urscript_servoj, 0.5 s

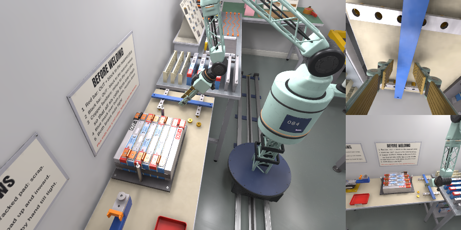R joints 90 53 143 1 -50 1, 27 -647 43, -1 -56 -83, 100 -2 0, 56. Torso joints 224. Camera 1043 -472 904, -70 -17 -70, -24 97 0
servoj([1.5676, 0.9243, 2.4995, 0.0179, -0.8742, 0.0107])
rq_move(174)
set_torso([0.224])

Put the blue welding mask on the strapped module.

rq_move(255)
